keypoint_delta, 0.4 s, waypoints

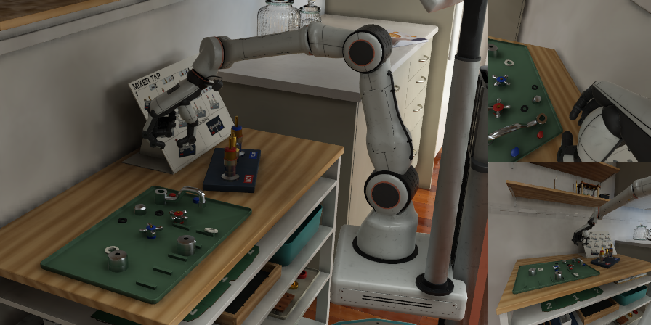R -191 712 1734, 1 100 1, -98 1 -18, 15, tips 24 41 155, 24 92 156, 9 62 106, -14 57 94, -30 55 85. Base. Camera 857, 1 40 92, 100 -1 0

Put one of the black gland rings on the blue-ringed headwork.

R456526439493499514507499482t500500500i500501499m500500500r500500500l500500500 B500500500
